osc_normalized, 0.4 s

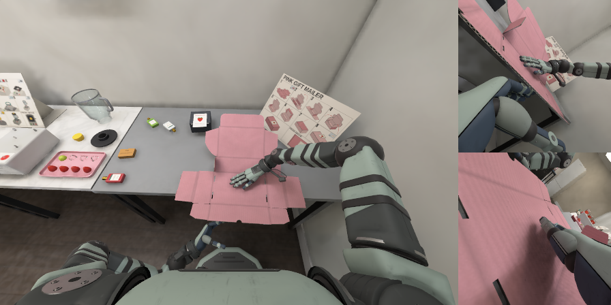R 464 -94 776, -3 16 -99, -29 94 16, 25, tips 46 87 63, 23 120 82, 4 130 84, -15 121 83. L 244 19 814, -2 -96 26, -99 6 14, 81, tips 12 10 103, 15 -85 105, 3 -89 105, -10 -90 102. Base. Head 0 52. Camera 125 0 1453, 62 0 -79, 0 -100 0

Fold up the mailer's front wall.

[0.000, 0.002, 0.000, 0.000, 0.000, 0.000, 0.74, 0.000, 0.000, 0.000, 0.000, 0.000, 0.000, 0.000, 0.000, 0.000, -0.003, -0.001, -0.006, 0.272, -0.040, 0.275, 0.211, -0.187, 0.159, -1.00, 0.000, 0.000, 0.000, 0.007, -0.015, -0.007, 0.000, 0.000, 0.000, 0.000, 0.000, 0.000, 0.000, 0.000, 0.000, 0.000, 0.000]
